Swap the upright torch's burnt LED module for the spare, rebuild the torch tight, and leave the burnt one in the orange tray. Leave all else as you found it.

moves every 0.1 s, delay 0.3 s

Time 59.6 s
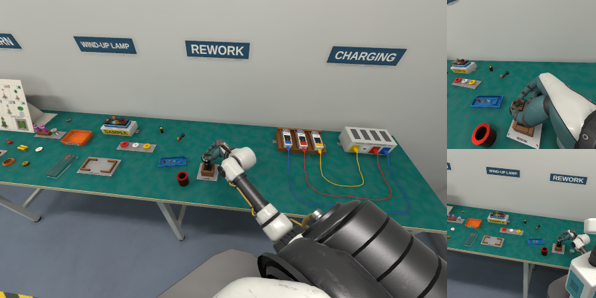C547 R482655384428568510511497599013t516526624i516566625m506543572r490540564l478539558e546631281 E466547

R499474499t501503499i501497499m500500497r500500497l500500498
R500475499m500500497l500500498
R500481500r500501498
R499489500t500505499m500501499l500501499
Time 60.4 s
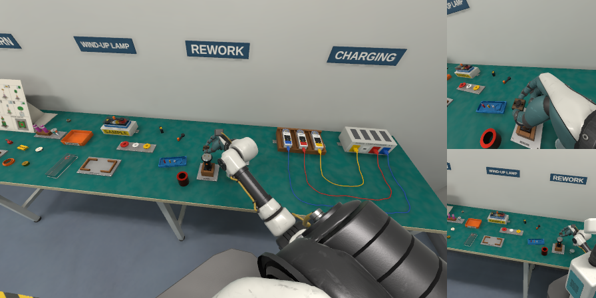C547 R482643384428568510511497599012t515527624i516565625m507544566r490541559l479540553e548630283 E466547

B502502500
B506505501
B510509502
B514513503
B519517503
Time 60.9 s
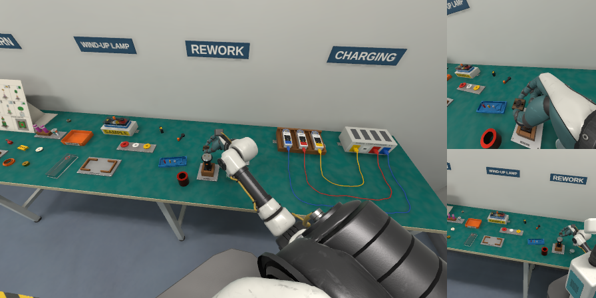C547 R482643384427568510511497599012t515527624i516565625m507544566r490541559l479541553e548630284 E466547

B523521504
B526524505
B530527505
B534530506
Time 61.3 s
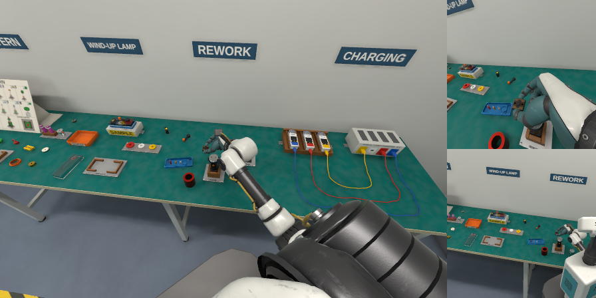C547 R481643384427568510511497599012t515527624i516565625m507544566r490541559l479541553e548630283 E466547

Rt502504499i500496499r500501500 B537534506
B540537507
B543539507
B545541508
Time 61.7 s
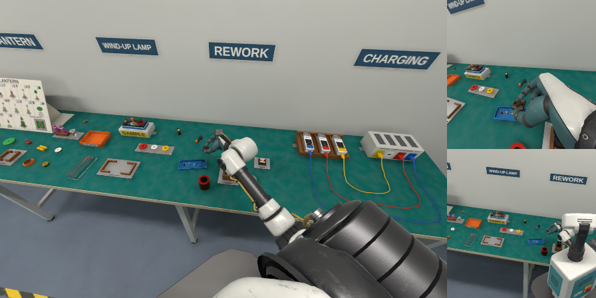C547 R481643384427568510511497599012t515527624i516565625m507544566r490541559l479541553e549630283 E466547

B548544509
B550546509
B553548509
B553549509
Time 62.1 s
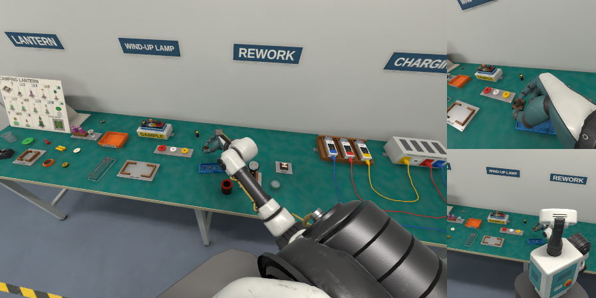C547 R481643384427568510511497599012t516527624i515565625m507544566r490542559l479541553e547630283 E466547

Rt499504499 B554550510
B556551510
B556551510
B556551510
